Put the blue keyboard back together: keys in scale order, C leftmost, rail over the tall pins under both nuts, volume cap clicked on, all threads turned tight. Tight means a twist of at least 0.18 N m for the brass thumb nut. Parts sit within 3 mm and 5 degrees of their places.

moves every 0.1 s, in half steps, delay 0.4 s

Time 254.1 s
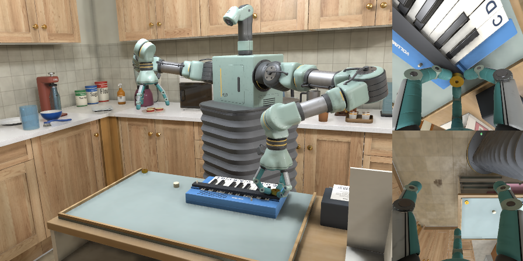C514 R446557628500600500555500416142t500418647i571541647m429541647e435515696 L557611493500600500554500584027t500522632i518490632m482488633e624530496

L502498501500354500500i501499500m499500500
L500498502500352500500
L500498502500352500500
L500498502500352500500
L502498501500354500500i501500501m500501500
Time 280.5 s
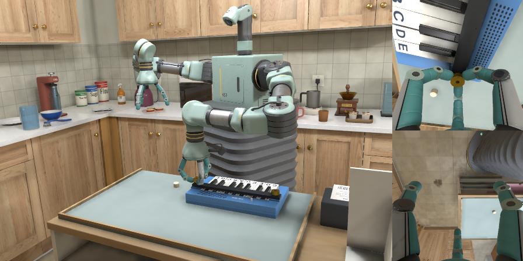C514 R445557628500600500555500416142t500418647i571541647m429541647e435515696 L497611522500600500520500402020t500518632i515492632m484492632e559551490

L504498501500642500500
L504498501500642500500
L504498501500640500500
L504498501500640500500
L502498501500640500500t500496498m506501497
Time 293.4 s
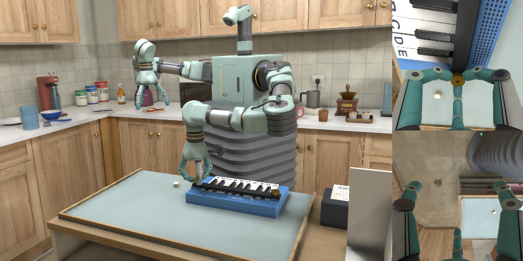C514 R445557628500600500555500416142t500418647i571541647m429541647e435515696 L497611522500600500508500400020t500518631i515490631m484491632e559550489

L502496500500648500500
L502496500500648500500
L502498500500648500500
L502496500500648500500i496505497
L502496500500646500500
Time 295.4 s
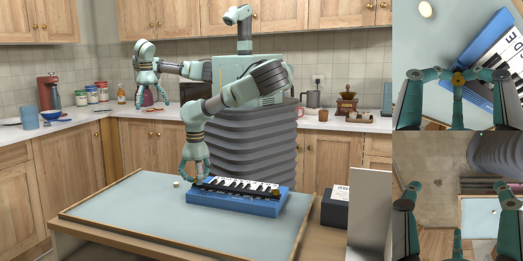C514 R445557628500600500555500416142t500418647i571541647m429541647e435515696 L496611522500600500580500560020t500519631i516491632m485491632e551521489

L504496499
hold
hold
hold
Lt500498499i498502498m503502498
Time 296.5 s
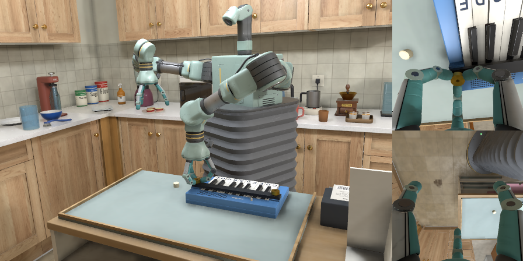C514 R445557628500600500555500416142t500418647i571541647m429541647e435515696 L496611522500600500600500490022t500519632i517490632m484490632e549517490

L502498501498354500500m499499500
L502498501500352500500i501499500m498499500
L502498501500352502500t500501501
L502498500500352502500
L502498500500354500500
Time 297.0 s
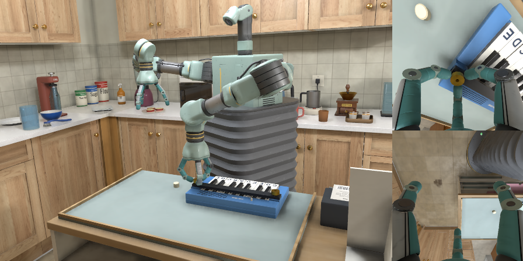C514 R445557628500600500555500416142t500418647i571541647m429541647e435515696 L497611522500600500570500571027t500522632i519489632m482490632e551521489

L502498500500354500500
L502498501500354500500
L502498501500352500500
L502498501500352500500
L502498501500352500500e502528501
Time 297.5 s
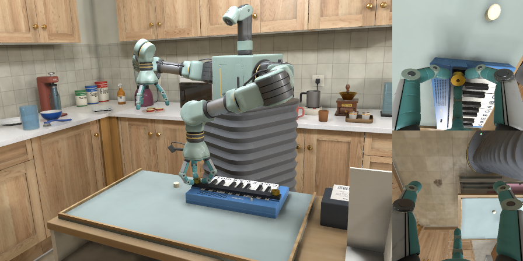C514 R445557628500600500555500416142t500418647i571541647m429541647e435515696 L497611522500600500474500597030t500523632i520488632m480489632e554528488

L502498501500354500500
L502498501500354500500
L502498501500354500500
L500496500498354500500
L502496500500354500500
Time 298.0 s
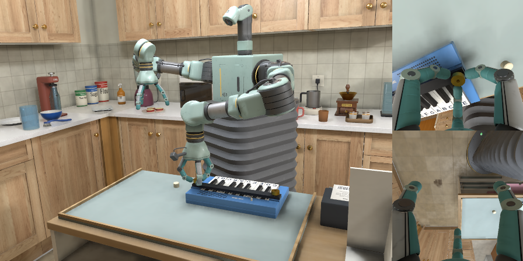C514 R445557628500600500555500416142t500418647i571541647m429541647e435515696 L497611522500600500404500527030t500523632i520488632m480489632e556535488

L502498501500352500500
L502498501500352500500
L502498501500352500500
L500498502500354500500
L502498501500354500500
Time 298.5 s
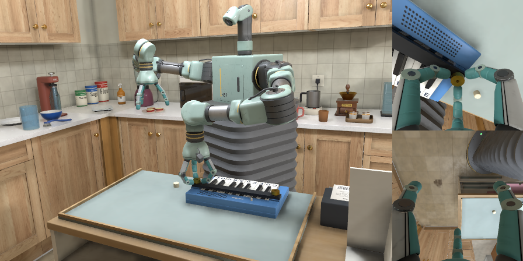C514 R445557628500600500555500416142t500418647i571541647m429541647e435515696 L497610522500600500428500431030t500523632i520488632m480489632e558541488

L502498501500354500500t500495500i497502500m503502500
L502498500500354500500i496502500m504502500
L502498500500360500500t500495500i496502500
L502498500500398500500t500500499i499501500m501500500
L502500500500452500500t500499499i497502498m503502498
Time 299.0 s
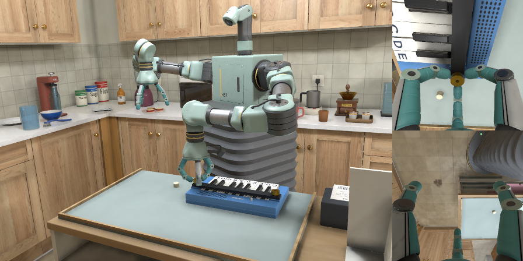C514 R445557628500600500555500416142t500418647i571541647m429541647e435515696 L497611522500600500523500403030t500523632i520488632m480489632e559549489

L502500501500526500500t500497498i494503496m506504496
L502498500498586500500t500498499i495502497m504503497
L502498500498626500500i497501498m503501498
L502498500500642500500i497502498
L502498501500646500500m504501498
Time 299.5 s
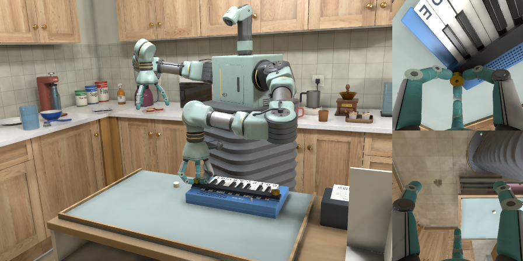C514 R445557628500600500555500416142t500418647i571541647m429541647e435515696 L497611522500600500582500443022t500519632i517491632m483490632e560556491

L502496501500646500500t500498499i496503498m505501498
L504496501500646500500i495504497m506502497
L504496499500648500500t500497498
L504496499500648500500
L504496499500648500500
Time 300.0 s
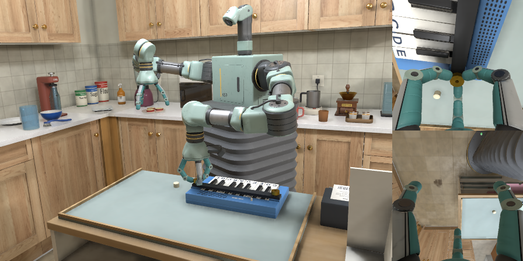C514 R445557628500600500555500416142t500418647i571541647m429541647e435515696 L496611522500600500509500400021t500518631i516490632m483491632e559550489

L504496501500646500500m507501497
L504496499500646500500
L504496499500646500500
L504496499500646500500
L502496500500648500500i496503498
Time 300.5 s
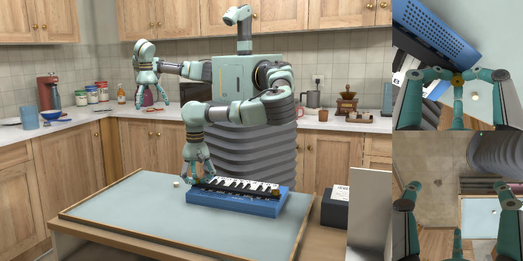C514 R445557628500600500555500416142t500418647i571541647m429541647e435515696 L496611522500600500419500442020t500518631i516491631m483492632e558542488

L502496500500648500500
L502496500500648500500
L504496499500646500500
L504496499500646500500
Re499500496 L502496500500646500500e486462503
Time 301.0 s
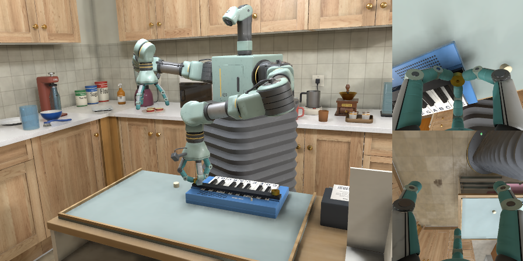C514 R445557628500600500555500416142t500418647i571541647m429541647e435515696 L497611522500600500409500540020t500518631i516491632m483492632e556535488

L502496500500648500500
L502496500500648500500
L502496500500648500500
L502496500500646500500
L502496500500646500500
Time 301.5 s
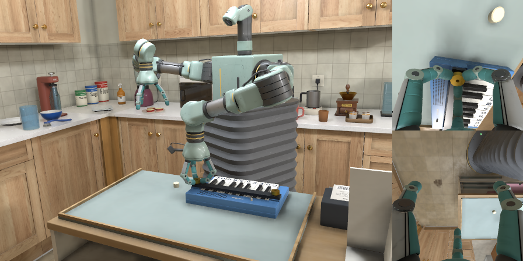C514 R445557628500600500555500416142t500418647i571541647m429541647e435515696 L497611522500600500488500599020t500518631i516492632m484492631e554528488

L502496500500648500500
L502496500500648500500
L502496500500640500500i495503496m505500497
L502496500500600500500
L502496501500556500500
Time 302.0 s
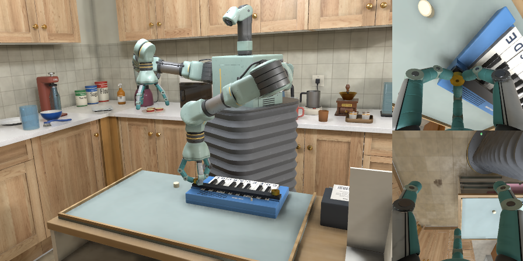C514 R445557628500600500555500416142t500418647i571541647m429541647e435515696 L497611522500600500579500561020t500518631i517492632m484491632e551521489

Lt500498499i495502497m504501498
L502496501t500499500i496502498m503500499
Lt500499499
Lm503500498
Lt500499499i498501499m502500499
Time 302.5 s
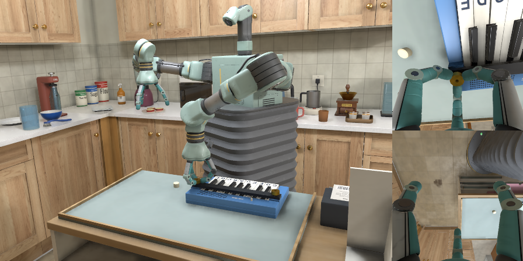C514 R445557628500600500555500416142t500418647i571541647m429541647e435515696 L497611522500600500600500490020t500518631i517492632m485490631e549517490

Lt500499500i499500500m501500500
L502496500500474500500t500501500i501499500m499499500
L502496501500430500500t500503500i502499500m498499500
L502498501500388500500t500503500i503499500m497498500
L502498501500364500500m498499500
L502498501500356500500t500502500i501499500m498499500
L502498500500354500500i500499500
L502498500500354500500t500502501i500499500m499500500
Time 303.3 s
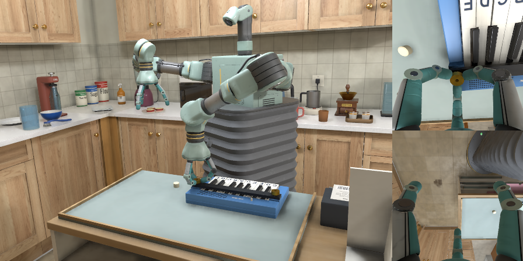C514 R445557628500600500555500416142t500418647i571541647m429541647e435515696 L497611522500600500600500502024t500520632i518491632m483490632e550517490

L502498500500354500500t500501501i500499500m499500500
L502498501500354500500
L502498501500354500500
L502498501500352502500
L502498500500352502500
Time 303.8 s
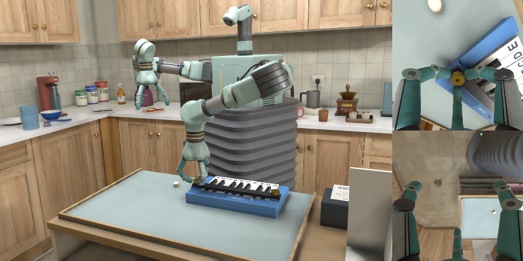C514 R445557628500600500555500416142t500418647i571541647m429541647e435515696 L497611522500600500554500584029t500523632i520489632m481488632e552523489

L502498501500354500500e508528498
L502498501500354500500
L502498501500354500500
L502498501500354500500
L502498501500354500500
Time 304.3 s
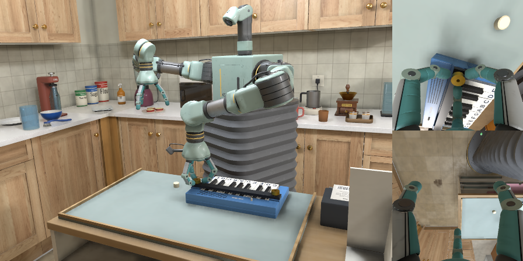C514 R445557628500600500555500416142t500418647i571541647m429541647e435515696 L497611522500600500455500589030t500523633i520489633m480488632e555530488

L502498500500354500500
L502498500500354500500
L502498501500354500500
L502498501500354500500
L502498501500352500500
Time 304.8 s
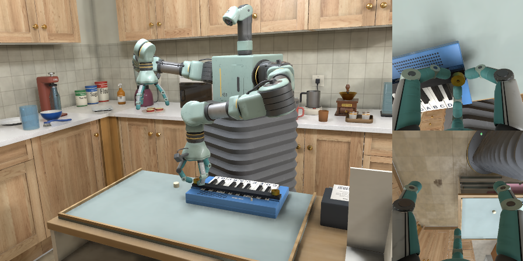C514 R445557628500600500555500416142t500418647i571541647m429541647e435515696 L497611522500600500400500507030t500523633i520489633m480488632e557536488

L502498501500352500500
L502498501500354500500
L502498501500354500500
L502498501500354500500
L502498501500354500500t500495500i496502500m504502500
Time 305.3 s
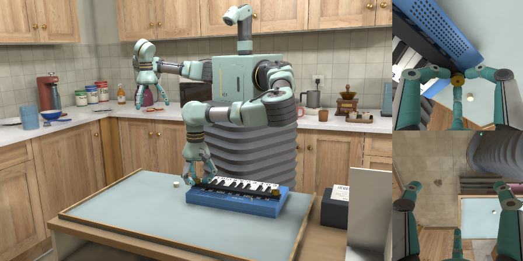C514 R445557628500600500555500416142t500418647i571541647m429541647e435515696 L497611522500600500443500418030t500523633i520489633m480488632e558544488

L502498501500354500500
L502498501500378500500t500495500i496502500m504502500
L500498502500422500500t500496500i496502500m500501500
L500498502500488500500t500499498i496502497m503503497
L500498500500556500500t500495495i490505493m509506493
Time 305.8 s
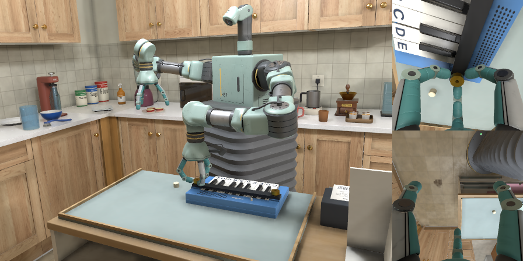C514 R445557628500600500555500416142t500418647i571541647m429541647e435515696 L497611522500600500542500409029t500523633i520489633m481489632e560552490

L500498500500604500500t500491493i486507489m514508490
L500496500500630500500t500494496i490505494m510505494
L502496500500636500500
L502496500500638500500t500494497i490505494m510504495
L502496501500640500500t500493495i488506492m512505493
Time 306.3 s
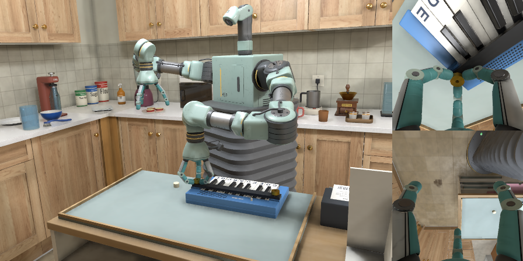C514 R445557628500600500555500416142t500418647i571541647m429541647e435515696 L497611522500600500576500435021t500518632i516491632m483491631e560556491

L502496501500640500500t500491495i487507491m513506492
L502496501500640500500m514506491
L502496501500640500500
L502496501500640500500e487460497
L502496501500640500500t500492495
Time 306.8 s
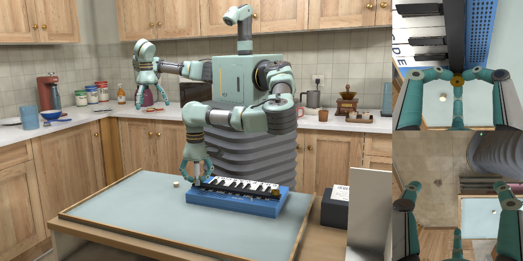C514 R445557628500600500555500416142t500418647i571541647m429541647e435515696 L497611522500600500493500400019t500518631i515491631m484492631e559548489

L502496501500640500500
L502496501500640500500
L502496501500640500500i488507492m513505492
L504494501500638500500
L504496501500638500500
